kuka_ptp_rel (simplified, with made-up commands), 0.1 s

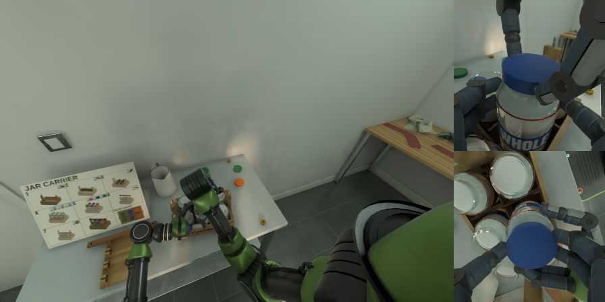R joints -26 15 122 -27 -104 -144, 509 -61 182, 2 7 -100, -92 39 1, 48, tips 0 -31 144, 12 34 146, -12 33 147. L joints -8 0 101 81 -95 18, 504 -55 141, 48 -85 -21, -87 -50 0, 62, tips 0 40 145, 12 -39 146, -12 -41 146. Torso joints 634. Base. Head -20 41. Camera 113 -29 808, 71 -26 -66, -34 -94 0

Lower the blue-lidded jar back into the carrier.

R: PTP_REL {A1 -0.60, A2 0.45, A3 -0.76, A4 -2.70, A5 -1.53, A6 3.14}
R: GRIP(32.9)
L: GRIP(47.8)
